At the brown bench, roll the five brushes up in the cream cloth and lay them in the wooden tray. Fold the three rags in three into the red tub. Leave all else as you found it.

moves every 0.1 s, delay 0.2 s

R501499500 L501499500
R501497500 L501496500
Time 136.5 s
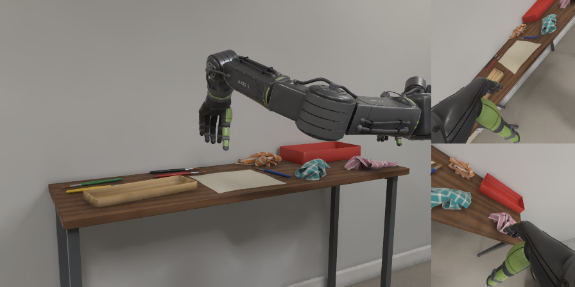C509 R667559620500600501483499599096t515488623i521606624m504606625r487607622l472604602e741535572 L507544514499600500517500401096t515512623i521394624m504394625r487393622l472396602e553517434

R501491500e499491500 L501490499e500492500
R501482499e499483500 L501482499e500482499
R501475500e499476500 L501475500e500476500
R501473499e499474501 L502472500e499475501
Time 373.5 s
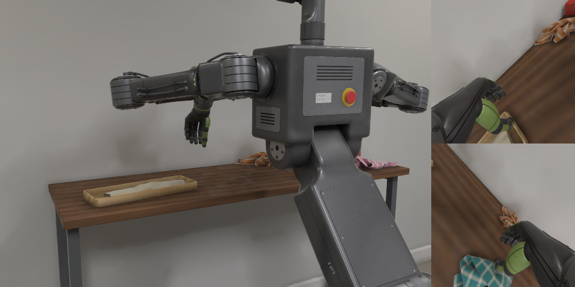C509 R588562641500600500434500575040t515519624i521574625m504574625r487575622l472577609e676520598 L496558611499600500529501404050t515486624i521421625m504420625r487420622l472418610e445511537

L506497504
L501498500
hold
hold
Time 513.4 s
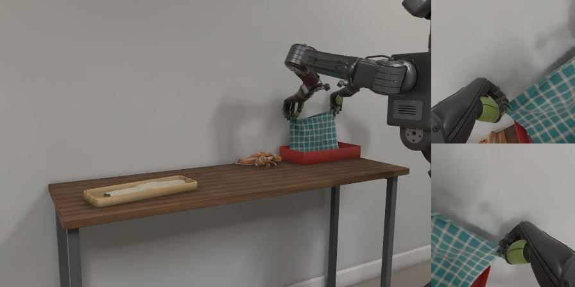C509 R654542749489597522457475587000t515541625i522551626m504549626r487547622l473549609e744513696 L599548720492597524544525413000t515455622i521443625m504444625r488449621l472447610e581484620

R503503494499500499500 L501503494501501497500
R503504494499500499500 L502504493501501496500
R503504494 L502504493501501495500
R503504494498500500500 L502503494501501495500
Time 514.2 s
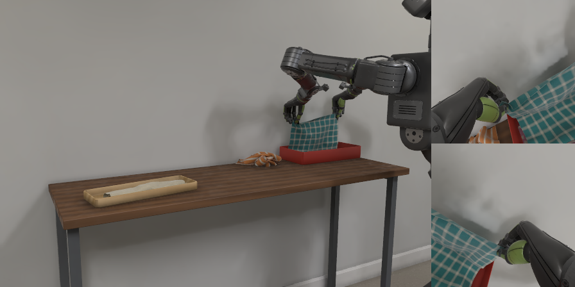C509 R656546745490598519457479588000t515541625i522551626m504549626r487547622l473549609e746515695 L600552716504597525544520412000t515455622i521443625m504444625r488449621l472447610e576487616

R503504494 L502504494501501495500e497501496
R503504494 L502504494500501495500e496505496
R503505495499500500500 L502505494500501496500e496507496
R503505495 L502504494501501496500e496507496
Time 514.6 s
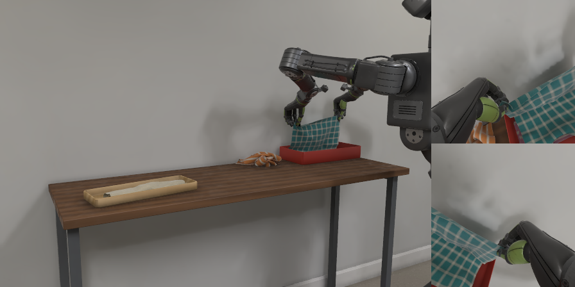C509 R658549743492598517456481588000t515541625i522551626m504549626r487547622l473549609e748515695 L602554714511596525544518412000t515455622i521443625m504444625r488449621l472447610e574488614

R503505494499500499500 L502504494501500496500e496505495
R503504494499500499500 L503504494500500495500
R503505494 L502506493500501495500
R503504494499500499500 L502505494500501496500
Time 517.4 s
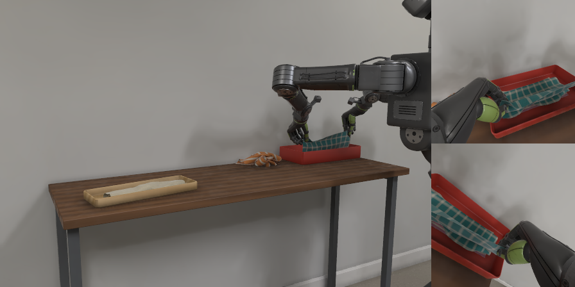C509 R665565728500600509455492589000t515541625i522552626m504549626r487547622l473549609e754521693 L609571699547585524545500411000t515455622i521443625m504444625r488449621l472447610e566502601

hold
L502499500
hold
hold
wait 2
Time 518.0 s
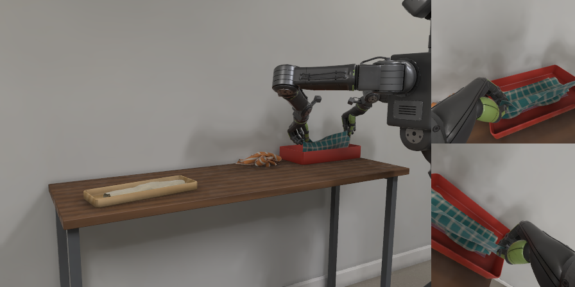C509 R665565728500600509455492589000t515541625i522552626m504549626r487547622l473549609e754521693 L609571699547585524545500411000t515455622i521443625m504444625r488449621l472447610e566502601

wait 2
R500499500
R500500501 L500499500499499500500e501495503
R500500501 L500500500
R500501501499499500500 L500500501499499501500
R499501502499499499500 L500500501498499501500
R499501503 L500500501498499500500
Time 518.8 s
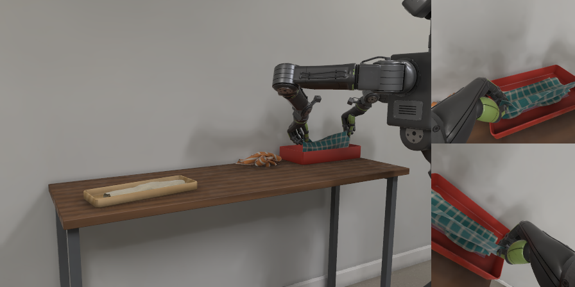C509 R665566729500600508455493589000t515541625i522552626m504549626r487547622l473549609e753521693 L609571699546585523546499411000t515455622i521443625m504444625r488449621l472447610e567501602

R499502503500499500500 L500500502498499500500
R499502503500499500500 L499501502497498501500
R499502503500499499500 L499501502497498501500
R498502503 L500501501498498501500
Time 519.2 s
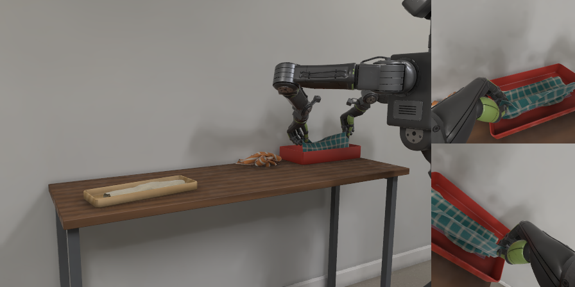C509 R664567731501600508454494588000t515541625i522552626m504549626r487547622l473549609e752521693 L608572700545587521548496412000t515455622i521443625m504444625r488449621l472447610e568500604

R498502503500499500500 L499500502498498501500
R498502503500499500500 L499500502497498501500
R499502503499499500500 L499501502497498501500
R499502503499499500500 L500501502498499501500
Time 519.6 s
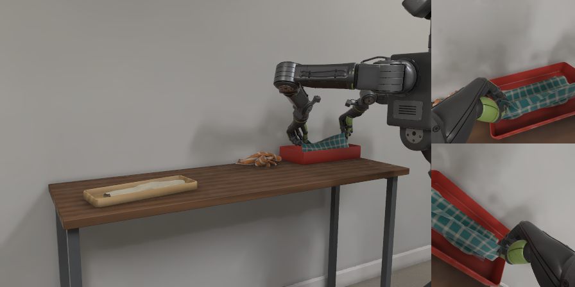C509 R664568733501600507452494588000t515541625i522552626m504549626r487547622l473549609e751522693 L607572701544588519551493414000t515455622i521443625m504444625r488449621l472447610e569499607

R499502503500499499500 L500501502498499500500
R498503503 L499500502497498500500
R498503503500499500500 L499500502497498500500
R499503503 L500501502498498501500
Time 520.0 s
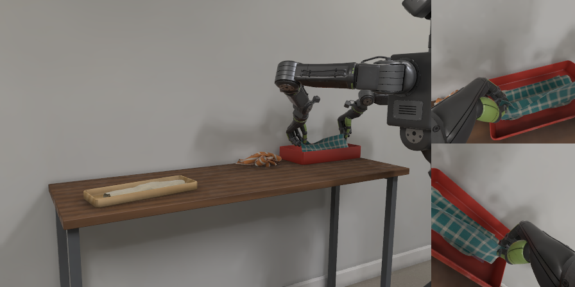C509 R663570734502600506451495587000t515541625i522552626m504549626r487547622l473549609e750522693 L607573703543589516553490416000t515455622i521443625m504444625r488449621l472447610e570498609

R499502503500499500500 L500501502498498501500
R499502503 L500501501497499500500
R498503503499499500500 L500501501497499500500
R498503503 L499501502498498501500e505495507
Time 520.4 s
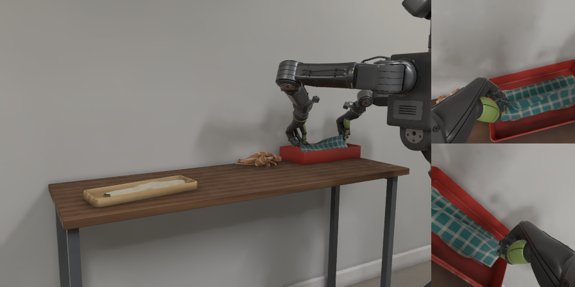C509 R662572736502600506450496587000t515541625i522552626m504549626r487547622l473549609e749523693 L607574704542590514555487417000t515455622i521443625m504444625r488449621l472447610e572498611

R499502503500499500500 L499500502498498501500e505495507
R499502503 L500500502498499500500
R499503503500499499500 L500501502497499500500
R499503503 L499501502497498501500
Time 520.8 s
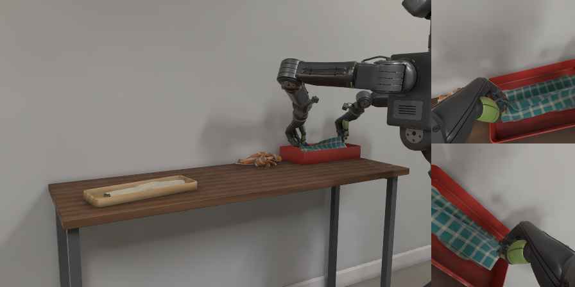C509 R661573738502600505449497586000t515541625i522552626m504549626r487547622l473549609e748523693 L606575705541590512557485419000t515455622i521443625m504444625r488449621l472447610e573497614

R498502503 L499500502498498501500
R498503503500499500500 L500500501498499500500
R499503502499499500500 L500501501497499500500
R499503502 L500501502497498500500
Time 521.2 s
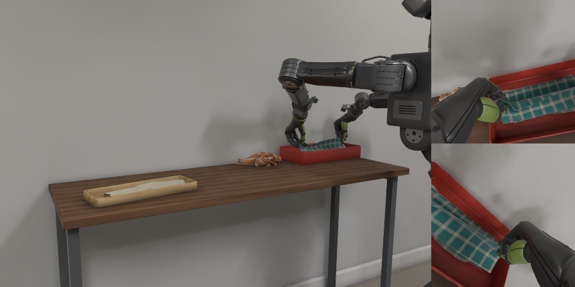C509 R660575739503600505448497585000t515541625i522552626m504549626r487547622l473549609e746524693 L605576706540591509559482421000t515455622i521443625m504444625r488449621l472447610e575497616

R499502503 L500500502498498500500
R499502503500499500500 L500500502498499501500
R499503503 L499500502498499501500
R498503502 L499501501498498500500
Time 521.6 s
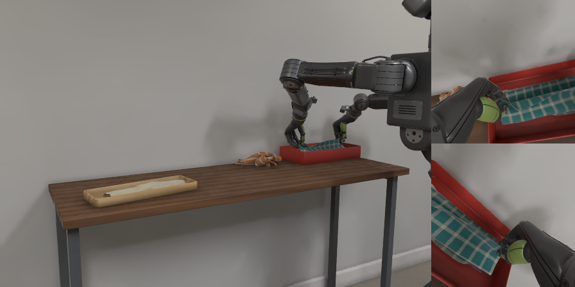C509 R660577741503600504447498585000t515541625i522552626m504549626r487547622l473549609e745524693 L605577707539592506560480423000t515455622i521443625m504444625r488449621l472447610e577497618

R498503502500499500500 L499501501498498500500
R499503503 L500500502497499500500
R499503503 L500500502497499500500
R499503503500499499500 L499500502498498500500
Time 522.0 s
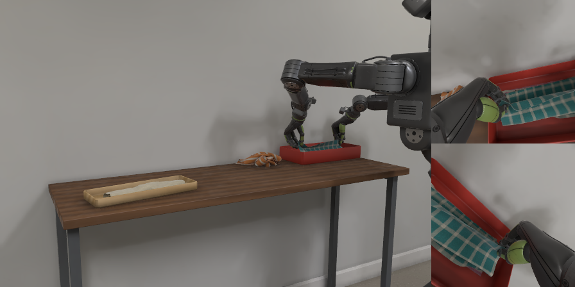C509 R659579743503600504446499584000t515541625i522552626m504549626r487547622l473549609e743525693 L605577708539592504562477425000t515455622i521443625m504444625r488449621l472447610e578497620

R499502502 L500501501498498500500
R499502502 L500501501498499500500
R498503502 L500500501497499500500
R498503503499499500500 L499500502497498500500
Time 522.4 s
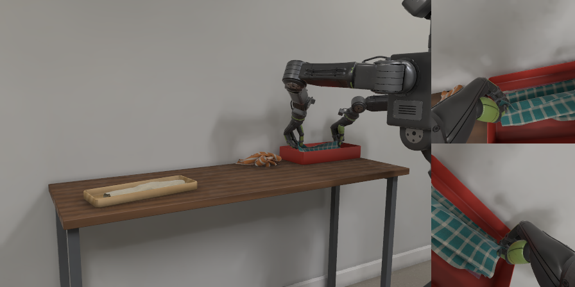C509 R658580744504600504445499584000t515541625i522552626m504549626r487547622l473549609e742525693 L604578710539592502564474427000t515455622i521443625m504444625r488449621l472447610e580498622

R499503503 L499500502498499500500
R499502503 L499501502498499500500
R499502502 L500500501498498500500
R499502501 L500499501
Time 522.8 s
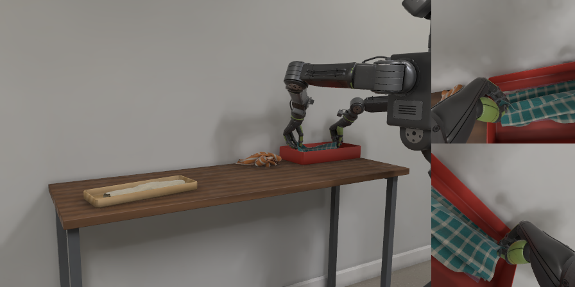C509 R658582746504600503444500583000t515541625i522552626m504549626r487547622l473549609e740526693 L604579711539592499565471430000t515455622i521443625m504444625r488449621l472447610e582499624

R499501501500499500500 L500499501499499500500
R500501501
R500500501 L500500500499500500500
L500500500499500500500
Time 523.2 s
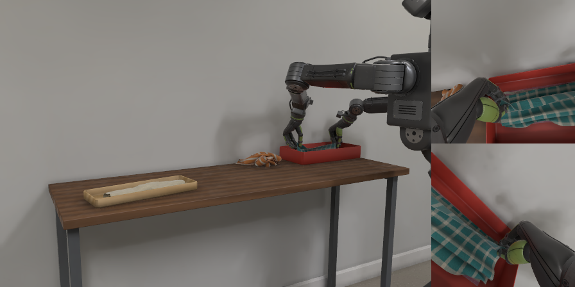C509 R657583747504600502444500583000t515541625i522552626m504549626r487547622l473549609e739526693 L604579712539592498567470432000t515455622i521443625m504444625r488449621l472447610e583499625

R500499499 L500499499
hold
hold
hold
hold
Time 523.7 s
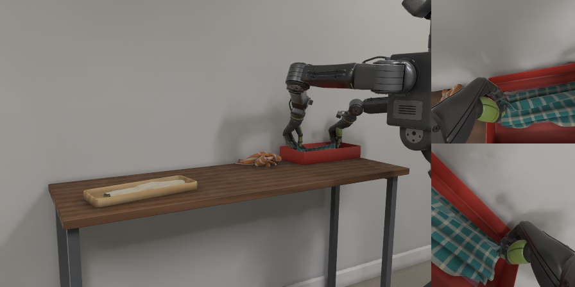C509 R657584747504600502444500583000t515541625i522552626m504549626r487547622l473549609e739526693 L603579712539592497567470432000t515455622i521443625m504444625r488449621l472447610e583500626

hold
R501499498 L500499499
R501500496 L500499499500499499500
R502500495 L500500499
R502500495
R502500495
R501500495 L501500499
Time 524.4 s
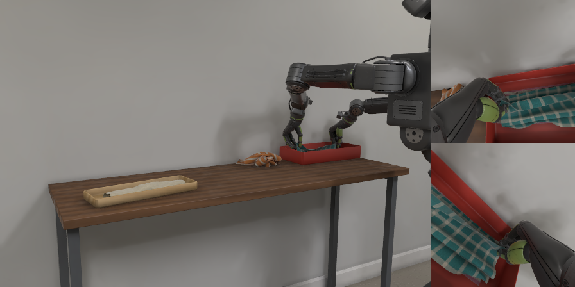C509 R658584746504600502444500583000t515541625i522552626m504549626r487547622l473549609e740527693 L603580712540592497567469433000t515455622i521443625m504444625r488449621l472447610e583500626

Re499497501
L500499499
hold
hold
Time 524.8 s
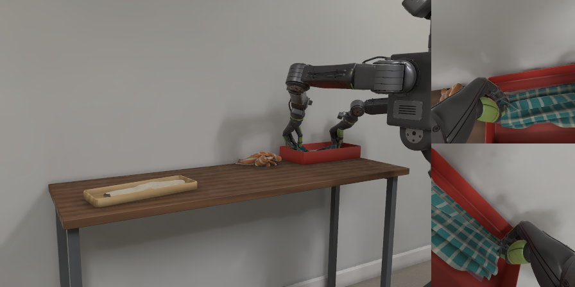C509 R658585744504600503444500583000t515541625i522552626m504549626r487547622l473549609e740526693 L603580712540592497567469432000t515455622i521443625m504444625r488449621l472447610e584500626

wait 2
Rt503521491i498486494m501495497r500502500l499502501 Lt502488494i500510496m500504498r500498501l500498500
Rt501506496i499498498m500505499r499511501l498508501 Lt501500499i500501499m500497500r499491501l499492500
Rt501489499i500513500m500516499r499515500l499519501 Lt500515502i500491500m500489500r500489500l499486500
Rt500483500i500516500m500515500r500516500l500518500 Lt500520503i500488501m500487501r500485500l500484500
Rt501480501i500519500m500515500r501510499l501512499 Lt500519503i500488501r500488500l500487500
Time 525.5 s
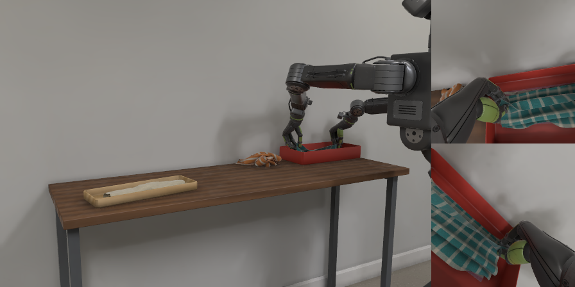C509 R658585745504600502444500583000t514541624i521553626m504552625r487553622l471553610e740526693 L603580712540592497567469432000t515456622i521443625m504443625r487444622l472442610e583500626

Rt500489500i500509499r501509500l501507499 Li500494500l499490500
Rt500497500 Lt500503500r500497500l499493500
Ri500499500 Ll498493500
hold
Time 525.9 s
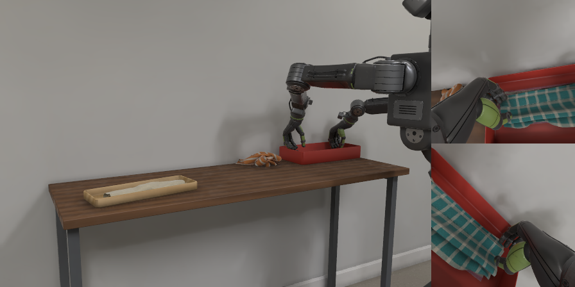C509 R658585745504600502444500583031t515523624i521570625m504569625r488567622l472570609e740526693 L604579712540592497567469432030t515476625i521431625m504431625r487430622l474430609e584500626

hold
Ll497496500
hold
R500499499 Ll496496500
